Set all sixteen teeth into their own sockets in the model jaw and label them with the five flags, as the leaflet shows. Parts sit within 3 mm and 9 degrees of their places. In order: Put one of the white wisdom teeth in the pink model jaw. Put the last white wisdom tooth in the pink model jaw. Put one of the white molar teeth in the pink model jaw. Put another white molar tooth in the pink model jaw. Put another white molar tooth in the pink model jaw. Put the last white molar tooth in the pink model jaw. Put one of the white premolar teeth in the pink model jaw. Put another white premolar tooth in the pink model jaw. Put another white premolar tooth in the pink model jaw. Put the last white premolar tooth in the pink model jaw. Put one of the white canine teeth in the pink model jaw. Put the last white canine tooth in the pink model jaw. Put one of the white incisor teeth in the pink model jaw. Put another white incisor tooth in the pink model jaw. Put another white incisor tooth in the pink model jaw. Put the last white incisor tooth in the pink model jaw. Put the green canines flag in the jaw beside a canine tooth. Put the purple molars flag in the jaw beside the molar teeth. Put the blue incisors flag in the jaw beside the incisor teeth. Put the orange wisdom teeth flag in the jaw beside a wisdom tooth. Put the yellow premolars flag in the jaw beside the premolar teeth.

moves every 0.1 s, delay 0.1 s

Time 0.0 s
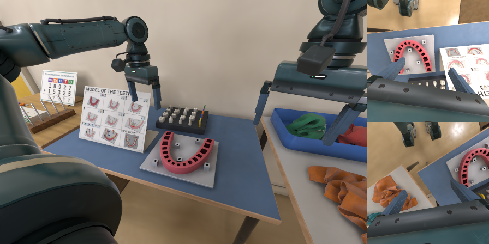C533 R554544306501600500418501558110e593501243 L466551360500600501418500557110e408508312

hold
R500498500 L500498500
R500493500e500494500 L500494500e500494500
R500487500e500486500 L500487500e500487500
R500482500e500481500 L500481500e500481500
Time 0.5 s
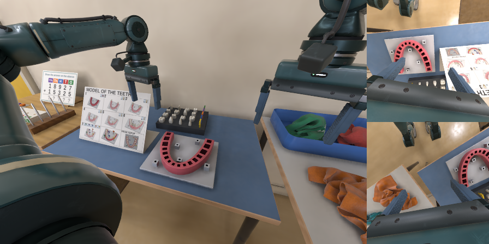C533 R554543306501600500418501558110e593502243 L466551360500600501418500558110e408509312

R500477500e499479500 L500477500e501478500
R500474500e498478500 L500474500e501477499
R500478500e499480500 L500478500e500479500
R500482500e501481500 L500481500e500481500
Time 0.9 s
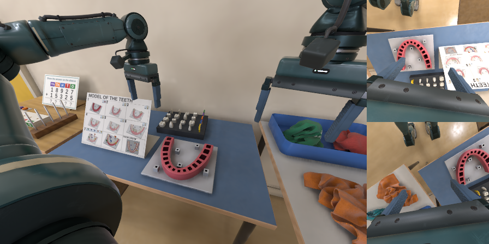C533 R554542306501600500418501558110e593502243 L466549360500600501418500557110e409509312

R500481500e500480500 L500482500e500480500
R500480500e500480500 L500480500e500480500
R500479500e500480500 L500479500e500480500
R500480500e500480500 L500480500e500480500
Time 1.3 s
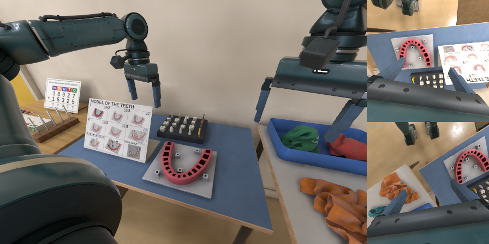C533 R554542306501600500418501558110e593502243 L466549360500600501418500558110e409509312

R500480500e500480500 L500480500e500480500
R500481500e500480500 L500481500e500480500
R500480500e500480500 L500481500e500480500
R500481500e500480500 L500481500e500480500
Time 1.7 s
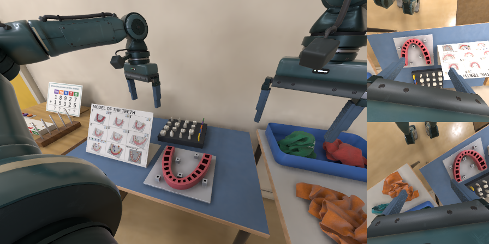C533 R554542306501600500418501558110e593502243 L466549360500600501418500557110e409509312

R500482500e501481500 L500481500e499481500
R500482500e501481500 L500481500e499481500
R500484500e501481500 L500484500e499482501
R500490500e502486500 L500490500e499487501
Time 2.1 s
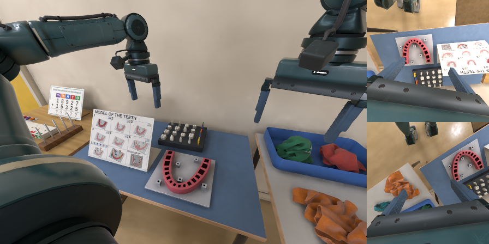C533 R554542306501600500418501558110e593502243 L466550360500600501418500558110e409509312

R500496500
hold
hold
hold
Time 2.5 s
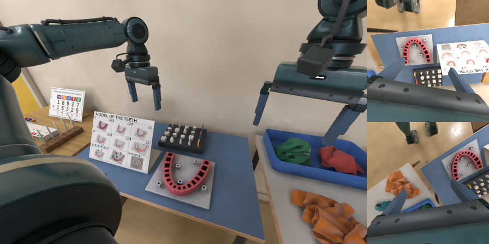C533 R554544306501600500418501558110e593502243 L466551360500600501418500557110e408509312

hold
hold
B499502497
B497505492
B495508487
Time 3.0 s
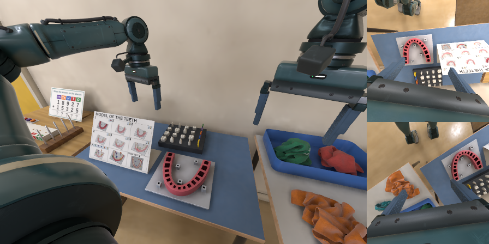C533 R554544306501600500418501558110e593502243 L466551360500600501418500557110e408508312

B492511482
B490514476
B489517471
B488520467
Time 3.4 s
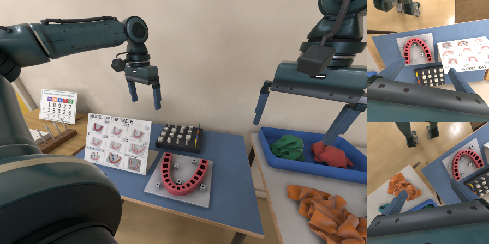C533 R554544306501600500418501558110e593502243 L466551360500600501418500557110e408508312

B486523463
B484525458
B483527454
B482530450
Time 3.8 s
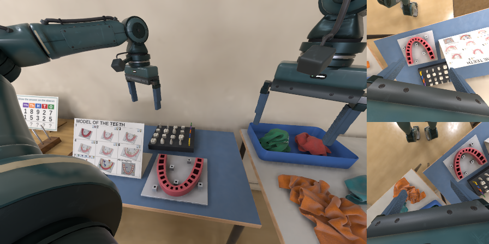C533 R554544306501600500418501558110e593502243 L466551360500600501418500557110e408508312

B480532447
B479534444
B478536442
B478537440
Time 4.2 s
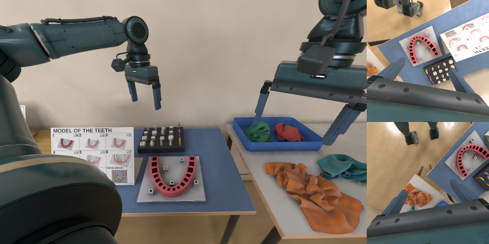C533 R554544306501600500418501558110e593502243 L466551360500600501418500557110e408508312

B477538437
B477540435
B476540435
B476540435
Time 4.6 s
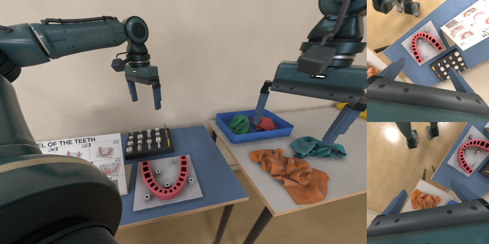C533 R554544306501600500418501558110e593502243 L466551360500600501418499557110e408508312

B476540434
B476540434
B476540435
B477540436
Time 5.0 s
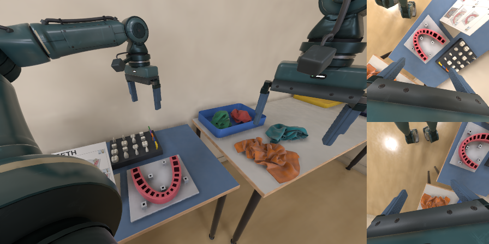C533 R554544306501600500418501558110e593502243 L466551360500600501418500557110e408508312

B477539437
B478537438
B478535441
B479534444
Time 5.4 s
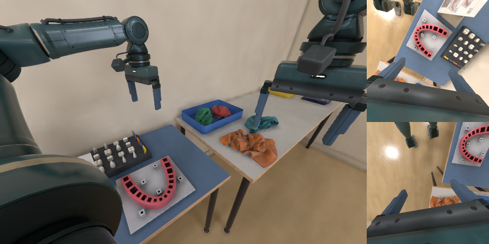C533 R554543306501600500418501558110e593502243 L466551360500600501418500557110e409508312

B480533447
B482530450
B483528454
B484525458
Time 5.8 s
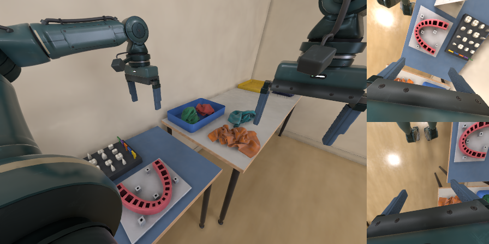C533 R554543306501600500418501558110e594502243 L466551360500600501418500557110e409508312

B485523462
B487520467
B489517471
B491514476
